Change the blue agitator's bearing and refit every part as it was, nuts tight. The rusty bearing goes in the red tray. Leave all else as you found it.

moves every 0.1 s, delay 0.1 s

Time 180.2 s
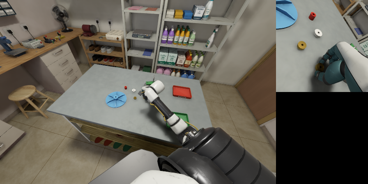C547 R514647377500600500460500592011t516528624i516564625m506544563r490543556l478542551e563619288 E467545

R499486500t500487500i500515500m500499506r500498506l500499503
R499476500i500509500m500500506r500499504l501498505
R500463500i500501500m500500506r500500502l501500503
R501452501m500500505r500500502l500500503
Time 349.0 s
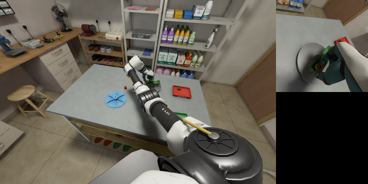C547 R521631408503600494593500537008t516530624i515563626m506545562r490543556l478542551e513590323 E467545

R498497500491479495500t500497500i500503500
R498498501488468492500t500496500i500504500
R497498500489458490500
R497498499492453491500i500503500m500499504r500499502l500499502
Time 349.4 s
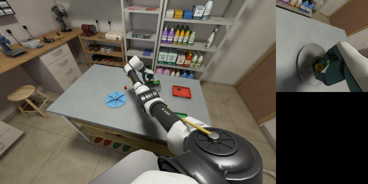C547 R521630409512598485580500560013t516527624i515566626m506545562r490542556l478542551e513590323 E467545

R497498497495451494500t499499500m500499506r500499506l500499503
R499498496498451497500r500499506l501497504
R501498496500453503500m500501504r500499503l501499505
R502498497501454509500m500501504r500500502
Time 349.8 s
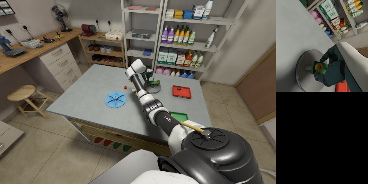C547 R520630409530595492526501597016t516525624i515569626m506544567r490541561l478540554e521604315 E467545

R502497498499456513500m500500502r500500502l500500503
R502497498496459514500m500500502r500500502
R502497499494460514500m500500502r500500502l500500502
R502498499493458513500r500500502
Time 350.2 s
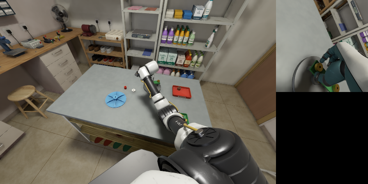C547 R520630409517598505465501594016t515525624i515569626m507545571r490541563l478539558e542608312 E467545

R502498499492456510500m500500502r500500502
R501497500494457507500
R499497500497459504500m500499501
R499498499499462502500
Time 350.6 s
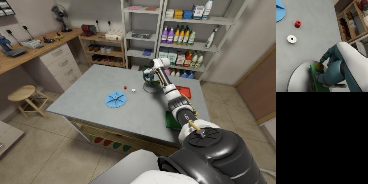C547 R520631409502600501418501558016t515525624i515569626m507545573r490540566l478539560e551597319 E467545

R499497498500475501500m500499501
R499497497500489500500
R501498497
hold
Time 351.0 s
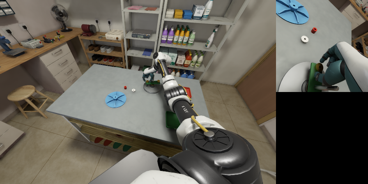C547 R520631409500600500403500525016t515525624i515569626m507543574r490540566l478539560e546587326 E467545

hold
hold
R499498498500504500500t500504500i500494500
R499498498500509500500
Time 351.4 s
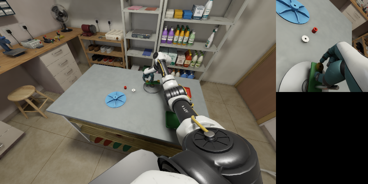C547 R520631409500600500403500525016t515525624i515569626m507543574r490540566l478539560e545587327 E467545

R500498498500520500500t500504500i500494500
R500498498501531500500t500504500i501494500
R500498497503540498500t500503499i500494498
R499498497505544496500t501513496i502485494m500500498r500500498l501500498
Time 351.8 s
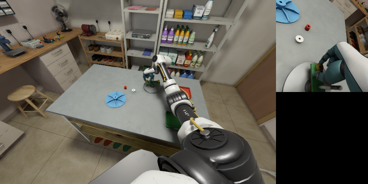C547 R520631409500600500413500549010t515529624i515564626m507543574r490540566l478539560e551594321 E467545

R497499497506543493500t502522492i504475489m500500497r500500497
R497498498507541489500t503525491i505473489m500500497l501500497
R497498498506540487500m500500497r500500497
R497498499504541486500m500500497r500500497l500500498
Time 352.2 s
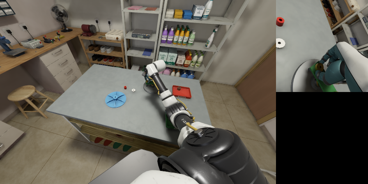C547 R520631409511599505454501589007t515531624i515562625m507544572r490540563l479539558e547606312 E467545

R497499500502542486500m500500497l500500498
R497498500500544488500m500500497r500500497l500500498
R498498500499548493500
R500498500500550499500m500500497r500501497l500501498
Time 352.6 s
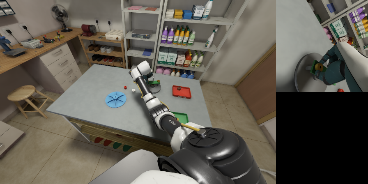C547 R520631409528596497511500599007t515530624i515561625m507544568r490540560l479540555e526607313 E467545

R501497499503552504500
R502497498508552508500m500500497l500501498
R503497496514551511500r499501498l500501498
R502497495515541510500
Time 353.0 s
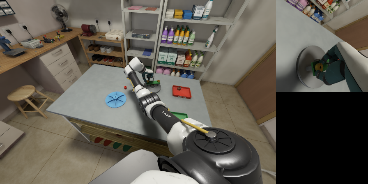C547 R521631409516597484573499568007t514530624i515561625m507544565r490541558l479541553e514592321 E467545

R501497496509522506500m500501499r499501499l500501499
R500497498502507502500
hold
R499497498
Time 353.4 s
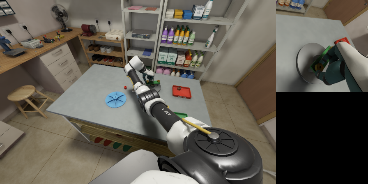C547 R521631409502600494593500537007t515530624i515561625m507545563r490542556l478542551e513590323 E467545

Rt503520493i504479492r500501500
R499497499499497499500t501508498i501492498
R499497500497492498500t500499500i500501500r500499500
R498497501492481495500t500497500i499503500r500499500
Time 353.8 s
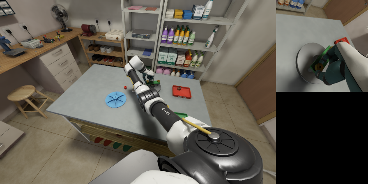C547 R521631409503600493592500538008t515530624i516562626m507545563r490543556l478542551e513589323 E467545

R498497501488469492500t500495500i500504500
R497498500488458490500t500495500i499505499m500501503r500499502l500500502
R497499498491451491500t500497500m500499506r500499506l501498505
R498499496495449494500i500502500m499500506r500499505l500499503
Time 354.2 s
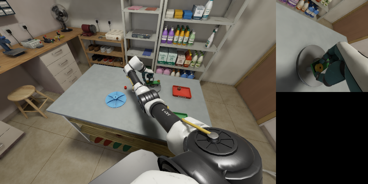C547 R520630409517597483571499571015t515525624i515567626m507545564r490541556l478542551e514592321 E467545

R499498496498449497500t500501500m499499504l501498505
R501499496500452502500r500500502
R502498497500456509500m500500502r500500502
R502498497500460512500m500500502r500500502l500500502
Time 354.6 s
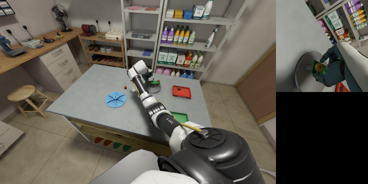C547 R520631409530595497509501600016t515525624i515569626m506544570r490540562l479539557e526607313 E467545

R501497498500474509500m500500502r500500502
Rm500500502r500500502
Rm500500502r500500502
Rm500500502
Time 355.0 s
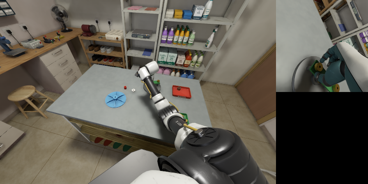C547 R520631409519598506471500596016t515525624i515569626m506544572r490540565l478539559e540609311 E467545

Rm500500502
R500498499500502500500t501504500i500495500
R500498499500506498500
R498499499501515495500t500504500i500494500
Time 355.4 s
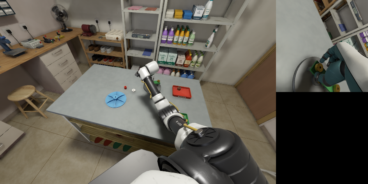C547 R520631409519598506472500596015t515526624i515568626m506544574r490540566l478539559e540609311 E467545

R497499499501526490500t500499500i500494500
R497499500500537490500i500498500
R497498501500545494500t502510498i502490497m500500499r500500499
R499498500500546498500t502520494i503481492m500500497r500500497l501500497
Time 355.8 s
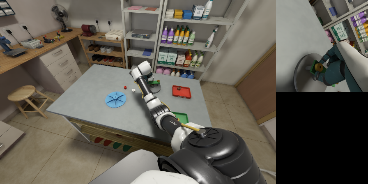C547 R520631409529596498505501600011t515527624i515563626m506544574r490540566l478539559e527607313 E467545

R501497499501535500500t503527491i505474489
R502497498502525501500i504475489m500500497r500500497
R501497498502520502500t503524491i504476490m500500497r500500497l501500498
R501497498502519502500t503516495i503484494m500500497l501500498
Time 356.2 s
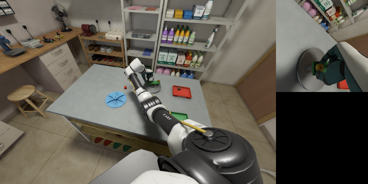C547 R520631409525596485552500585007t514530624i515561625m506544571r490540563l479539556e516598318 E467545

R500498498502518503500t503512497i497488496m500500497r500500497l500500498
R499498498505523505500t507516495i492487495m500500497l500500498
R502497496511535509500t507518494i499482493m500500497r500501497l500500498
R503497495515538510500t505520493i502479492m500500497l500501498
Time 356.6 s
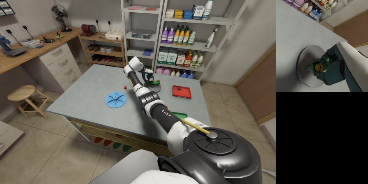C547 R520631409516597483574500567008t514530624i517562625m506544567r490540560l479540554e513592322 E467545

R502497496510525506500t504522492i504476490m500500497r500501498
R500497497504510502500t501516495i503482494r500501498l500501499
Rt500510497i502488496m500501498l500501499
R500497498500500500500r500501499
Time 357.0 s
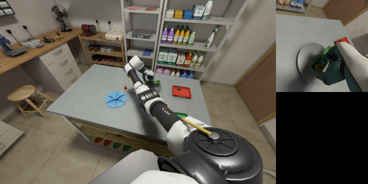C547 R521631409502600494593500537007t517531624i515562625m507544564r490541557l478541552e513589323 E467545

Rt500509498i501489497
R500497499499496499500t500504499i501495499
R499497500497492498500t500499500i500501500m500499501r500499500
R498498500492482496500t500498500i500503500
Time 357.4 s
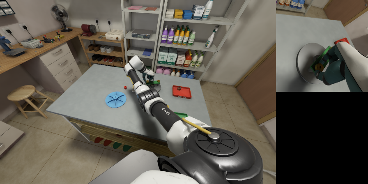C547 R521631409503600493592500540009t517529624i515563626m507545563r490542556l478541551e513589323 E467545

R498498500488471493500t500496500i500504500
R497498500488460490500i500503500
R497498499491453490500
R497498497495450493500i500502500m500500504r500499502l500500502
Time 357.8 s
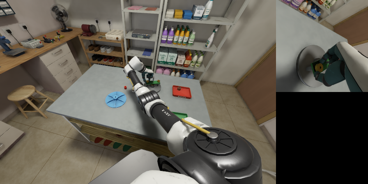C547 R520630409519597483566500575015t517526624i515567626m507544564r490541556l478541551e513592322 E467545

R499498496498451497500t499500500m500500506r500501505l500499503
R501498496500452502500m500500506r500500505l501497504
R502498497500454508500t499500500r500500503l501498505
R502497497499456512500m500501503r499500502
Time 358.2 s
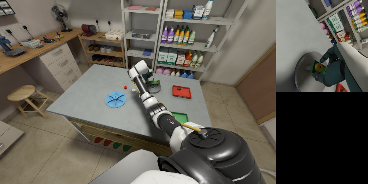C547 R521630409529596498505501600016t516525624i515569626m507544570r491541561l479539555e525606313 E467545

R502497498497458514500m500500502r499500502l500500503
R502497499495460515500m500500502r500500502
R502498499493459513500m500500502r500500502l500500502
R502498500492456511500r500500502
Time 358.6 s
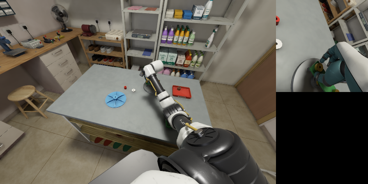C547 R520631409510599505449501586016t516525624i515569626m507544572r490540564l479539558e546606313 E467545

R501497500494456508500m500500502r500500502
R500497500496459505500
R500498499498462502500
R499497498500472501500
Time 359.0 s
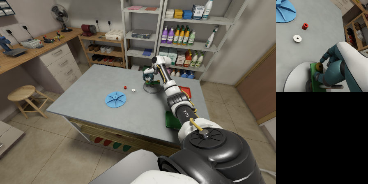C547 R520631409500600500410500543016t516525624i515569626m507544574r490540566l478539560e550594321 E467545

R499497497500486500500
R500498497500496500500
hold
hold
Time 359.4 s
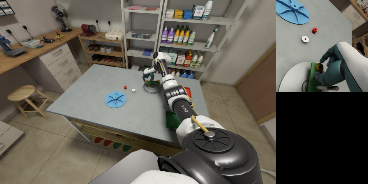C547 R520631409500600500403500525016t516525624i515569626m507544574r490540566l478539560e545587327 E467545

R500498498
Ri500497499
R500498498500502499500t499504500i500493499
R500498498501506499500i500494500
R500498498501516500500t500504500
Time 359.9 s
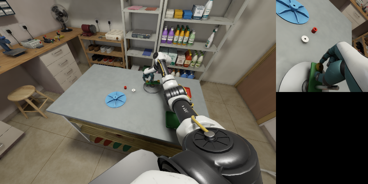C547 R520631409500600500404500527012t515527624i515565625m507544574r490540566l478539560e545587327 E467545

R500498498500527500500t500499500i500499500
R500498497501537499500t501510498i501490497m500500498r500500499l500500499
R499498497504542497500t502519494i503480493m500500497r500500497l501500497
R498498497506544494500t503525491i505475489m500500497
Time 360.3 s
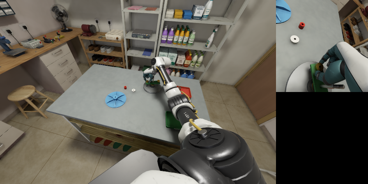C547 R520631409502600501422501562008t515530624i515563625m507544573r490540565l478539559e551596320 E467545

R497498497507542491500m500500497r500500497l501501497
R496498498507540488500t503524491i501473488m500500497r500500497l501501497
R495498497505540487500t509523491m500500497
R495498498502541486500t514523492m500500497r500500497l500500498
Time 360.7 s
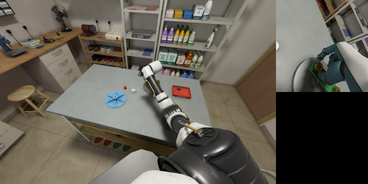C547 R520631409516599505469500595003t508533623i525559624m507544569r490540561l479540555e544608311 E467545

R498498500500543487500t515524491i498476489m500500497l500500498
R499498501499547491500m500500497r500501497l500500498
R499498500500551497500
R500498500502552502500t506526490i502476490m500500497l500501498
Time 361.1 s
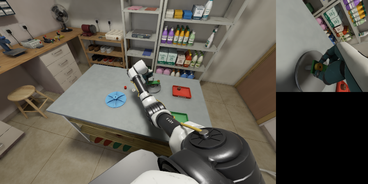C547 R521631409528595491530500595007t516531624i517561625m507544566r490541558l479540553e523605314 E467545

R501497499506553507500m500501498r499501499
R502497498512551511500t507526490i500475489m500501498r499501499
R501498497516546511500i493474487l500501499
R501497497511529507500t511526490r500501499
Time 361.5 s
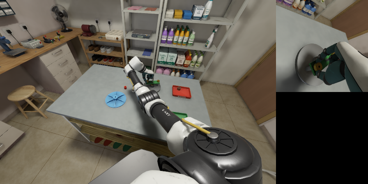C547 R520631409508599488585499553006t513531624i522561625m507545563r490542557l478541551e513591322 E467545

R501497497t512526490i501475489
hold
hold
Ri504477490
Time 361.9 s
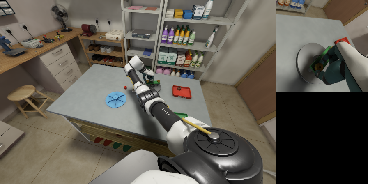C547 R521631409502600494593500537007t516531624i515562625m507545563r490543556l478542551e513590323 E467545

hold
hold
Ri503475490
Rt505519494i501481493
R500497498500502500500t501506499i501495499
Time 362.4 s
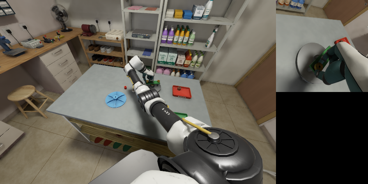C547 R521631409502600494593500537007t517531624i516562625m507545563r490543556l478542551e513590323 E467545

R500497497501504500500t500499500i502501500
R500497497501505500500t500497500i501503500
R500497498500504499500t501495500i501505500m500500501
R500495498500500500500t500490500i500511500m500499505r500498503l500499501
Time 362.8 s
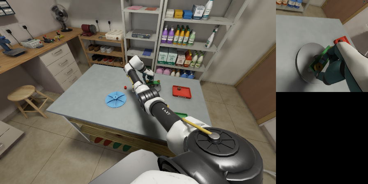C547 R521631409502600494594500534011t516528624i517564626m507545563r490543556l478542551e513589323 E467545

R499492499500497500500t499492500i499509500m500498507r500498506l500498505
R500486498t498496500i498505500m500498508r500499505l500499504
R499476498m499500506r500500503l501499506
R498463498m499501504r500500502
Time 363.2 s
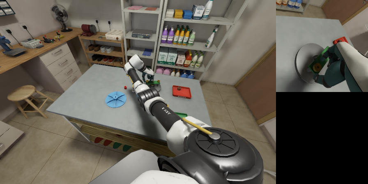C547 R521628409503600494594500535023t516520624i516574626m507543570r490541561l478540554e513588324 E467545

R494455497500499500500r500500502l501499504
R484456497501496501500r500500502l500500502
R472466495503492503500m500500501r500500502
R464480494504487504500r500500502
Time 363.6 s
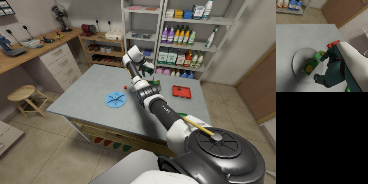C547 R518613408502600495593500537023t515520624i515574626m506544573r490541563l479539559e511585325 E467545

R461493494505484505500
R460504494505483505500
R461510494506483505500r500499501
R464518494506483505500
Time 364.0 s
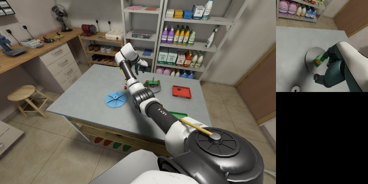C547 R503609407496600501584503555023t515520624i515574626m506543574r490541565l478539559e506589321 E467545

R468524495506483506500
R472529496506483506500
R474530496506483506500
R475531496506483506500
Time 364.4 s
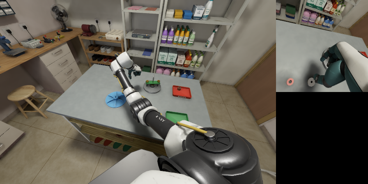C547 R489618406488599507568503573023t515520624i515574626m506543574r490540566l478539559e504599313 E467545

R475531496506483505500
R477530496505484505500
R478528496505485505500
R484521498504489504500
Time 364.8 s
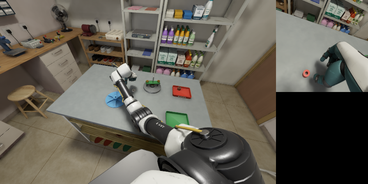C547 R479632405479597510548501587023t515520624i515574626m506543574r490540566l478539559e506607306 E467545

R489514498503492503500
R495506498
hold
hold
